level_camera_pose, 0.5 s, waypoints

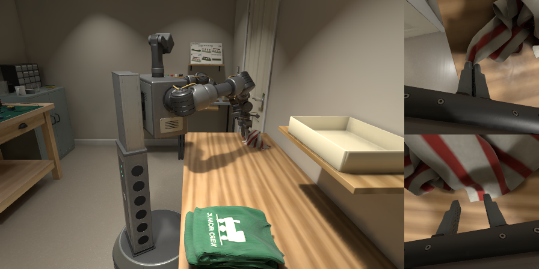R 303 517 1423, 7 100 6, 31 3 -95, 40. L 304 512 1590, 24 95 -20, -37 -9 -92, 3. Base. Camera 566, 1 34 94, 100 -2 0
R576629606507600506531503405040 L576628648524595480463491408003 B500500500

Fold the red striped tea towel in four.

R575632605507600506530504405040 L576628648524595481462491408000
